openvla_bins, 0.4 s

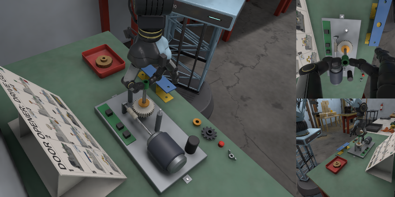R -6 -41 699, -6 66 75, 79 -43 44, 16, tips 0 -22 157, 30 94 177, 0 17 160, -30 95 176. Camera 676, 7 -66 -75

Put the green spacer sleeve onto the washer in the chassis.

128 131 132 128 128 128 3 128 128 128 128 128 128 128 128 128 128 128 128
